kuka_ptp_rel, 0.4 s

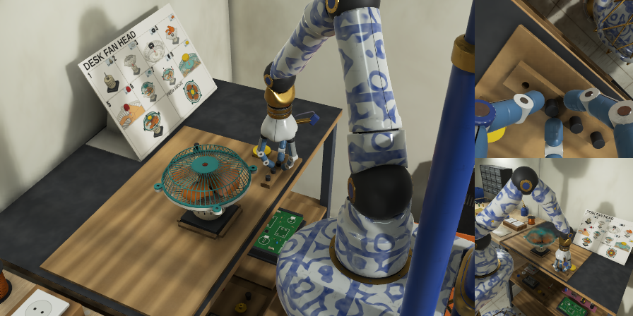R joints 56 34 19 114 -18 34 -125, 380 -269 36, 0 0 -100, -18 98 0, 22, tips 0 -19 146, 17 10 147, -16 9 146. Torso joints 556. Base. Camera -107 801 960, 39 -69 -61, -88 -47 -4

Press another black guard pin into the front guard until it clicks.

GRIP(12.0)
SET_thumb({thumb_x 0.0, thumb_y 6.0, thumb_z 0.4})
SET_index({index_x -4.5, index_y -3.2, index_z 0.2})
SET_middle({middle_x 4.4, middle_y -2.9, middle_z 0.3})
